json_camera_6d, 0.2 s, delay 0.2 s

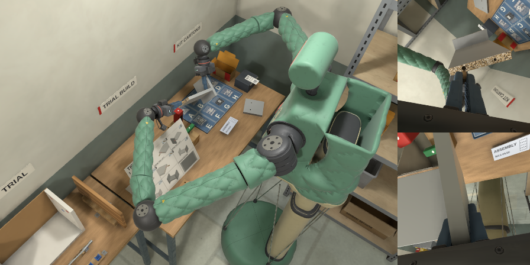R 47 -251 1925, 14 92 37, 71 -36 61, 16. L -101 -147 1784, 71 -35 61, -69 -18 70, 6. Base. Camera 2596, 4 -59 -81
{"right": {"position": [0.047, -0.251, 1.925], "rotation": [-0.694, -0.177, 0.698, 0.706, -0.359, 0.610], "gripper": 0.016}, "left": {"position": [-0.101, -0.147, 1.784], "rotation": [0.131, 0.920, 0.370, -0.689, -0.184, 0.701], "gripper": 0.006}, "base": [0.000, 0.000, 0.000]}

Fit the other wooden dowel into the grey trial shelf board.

{"right": {"position": [0.046, -0.251, 1.924], "rotation": [-0.696, -0.175, 0.697, 0.705, -0.354, 0.615], "gripper": 0.000}, "left": {"position": [-0.094, -0.150, 1.790], "rotation": [0.140, 0.915, 0.378, -0.696, -0.181, 0.695], "gripper": 0.000}, "base": [0.000, 0.000, 0.000]}
